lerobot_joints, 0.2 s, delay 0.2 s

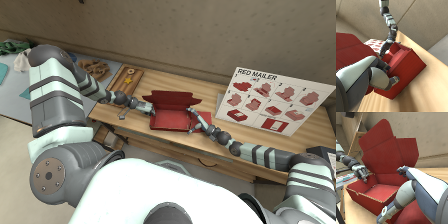R joints 59 42 59 96 -36 -16 -55, 401 4 842, -25 91 -32, 90 34 27, 81, tips 1 -21 97, 18 109 91, 3 109 91, -12 113 87. L joints 109 42 -2 105 -41 -24 -108, 389 202 828, 6 -33 -94, -19 92 -34, 0, tips 12 -31 102, 14 -50 104, 5 -38 52, -8 -36 47. Torso joints 747. Base. Head 17 62. Camera 115 20 1461, 45 14 -88, 30 -95 0
{"right_j1.pos": 59.4, "right_j2.pos": 41.5, "right_j3.pos": 58.7, "right_j4.pos": 96.2, "right_j5.pos": -35.7, "right_j6.pos": -16.1, "right_j7.pos": -54.9, "right_grip.pos": 100, "right_thumb_x.pos": 1.4, "right_thumb_y.pos": -21.0, "right_thumb_z.pos": 96.8, "right_index_x.pos": 17.9, "right_index_y.pos": 109.2, "right_index_z.pos": 90.6, "right_middle_x.pos": 3.2, "right_middle_y.pos": 109.4, "right_middle_z.pos": 91.5, "right_ring_x.pos": -12.1, "right_ring_y.pos": 112.7, "right_ring_z.pos": 87.0, "left_j1.pos": 109.2, "left_j2.pos": 42.4, "left_j3.pos": -1.6, "left_j4.pos": 105.3, "left_j5.pos": -41.5, "left_j6.pos": -23.9, "left_j7.pos": -107.6, "left_grip.pos": 0, "left_thumb_x.pos": 12.4, "left_thumb_y.pos": -30.9, "left_thumb_z.pos": 102.3, "left_index_x.pos": 13.6, "left_index_y.pos": -50.0, "left_index_z.pos": 104.5, "left_middle_x.pos": 5.4, "left_middle_y.pos": -37.5, "left_middle_z.pos": 52.3, "left_ring_x.pos": -8.4, "left_ring_y.pos": -36.2, "left_ring_z.pos": 46.5, "t1.pos": 747.0, "forward.pos": 0.0, "left.pos": 0.0, "turn_left.pos": 0.0, "pan.pos": 17.5, "tilt.pos": 61.8}

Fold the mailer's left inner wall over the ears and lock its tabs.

{"right_j1.pos": 59.2, "right_j2.pos": 41.1, "right_j3.pos": 59.1, "right_j4.pos": 95.4, "right_j5.pos": -35.5, "right_j6.pos": -16.2, "right_j7.pos": -53.9, "right_grip.pos": 100, "right_thumb_x.pos": 2.1, "right_thumb_y.pos": -19.6, "right_thumb_z.pos": 97.7, "right_index_x.pos": 18.0, "right_index_y.pos": 109.2, "right_index_z.pos": 90.6, "right_middle_x.pos": 3.2, "right_middle_y.pos": 109.3, "right_middle_z.pos": 91.6, "right_ring_x.pos": -15.2, "right_ring_y.pos": 111.4, "right_ring_z.pos": 88.0, "left_j1.pos": 103.5, "left_j2.pos": 42.1, "left_j3.pos": 1.5, "left_j4.pos": 101.1, "left_j5.pos": -42.7, "left_j6.pos": -23.9, "left_j7.pos": -107.5, "left_grip.pos": 0, "left_thumb_x.pos": 17.6, "left_thumb_y.pos": -62.9, "left_thumb_z.pos": 84.3, "left_index_x.pos": 19.8, "left_index_y.pos": -18.8, "left_index_z.pos": 84.4, "left_middle_x.pos": 5.4, "left_middle_y.pos": -37.5, "left_middle_z.pos": 52.4, "left_ring_x.pos": -8.4, "left_ring_y.pos": -36.2, "left_ring_z.pos": 46.5, "t1.pos": 746.4, "forward.pos": 0.0, "left.pos": 0.1, "turn_left.pos": 0.0, "pan.pos": 17.5, "tilt.pos": 61.8}
